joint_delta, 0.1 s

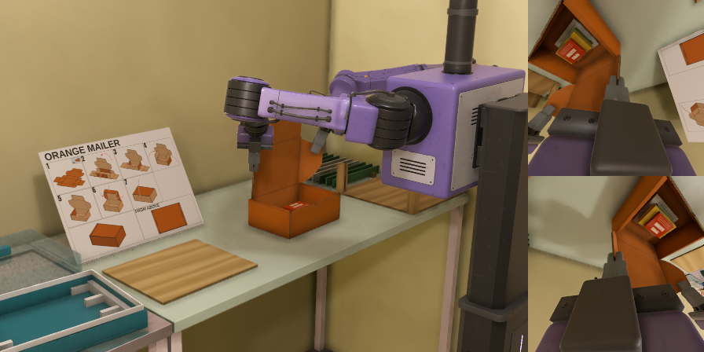R joints 93 49 81 97 68 71 -17, 587 -170 1012, 30 25 -92, -72 70 -4, 2. L joints 100 38 72 95 72 65 -7, 587 98 1012, 29 -25 -92, 72 69 4, 2. Torso joints 826. Base. Camera -733 1466 1554, 65 -70 -29, -73 -69 1

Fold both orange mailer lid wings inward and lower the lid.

R505494488556394515759498 L513481484551391519771498 B500500500
